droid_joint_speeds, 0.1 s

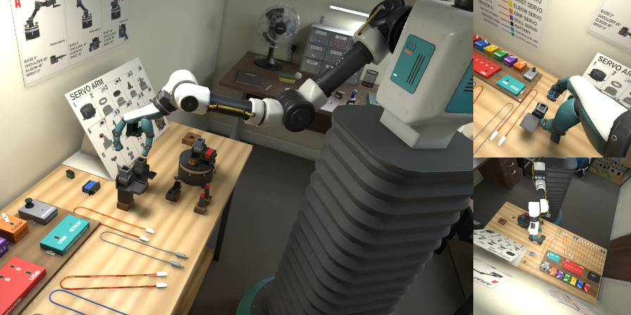R joints 34 0 67 -2 -59 31, 653 -218 203, 15 29 -95, 91 -41 1, 57, tips 15 11 125, 24 82 126, 6 82 126, -10 41 66, -21 39 60. Torso joints 450. Base. Camera 687 617 758, -32 -77 -55, -95 27 17

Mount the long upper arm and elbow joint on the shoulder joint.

[0.13, -0.08, -0.54, -0.33, 0.36, 0.56, 0.41, 0.000, 0.000, 0.000, 0.000, 0.000, 0.000, 0.000, 0.000, 0.000, 0.000, 0.000, 0.000, 0.000, 0.000, 0.000, 0.000, 0.000, 0.000, 0.00]
